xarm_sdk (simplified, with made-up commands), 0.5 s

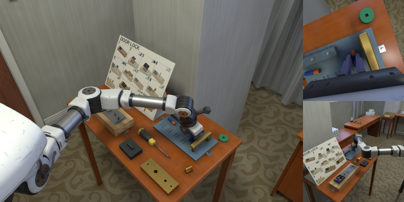R 789 -302 32, 27 -16 -95, -48 -88 1, 14. Base. Camera 79 -504 865, 65 38 -65, 48 -88 -4
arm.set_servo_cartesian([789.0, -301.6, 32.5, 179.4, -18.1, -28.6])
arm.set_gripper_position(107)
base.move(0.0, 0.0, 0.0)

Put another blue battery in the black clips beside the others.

arm.set_servo_cartesian([788.8, -283.0, 51.9, 179.7, -18.0, -28.4])
arm.set_gripper_position(0)
base.move(0.0, -0.3, 0.0)
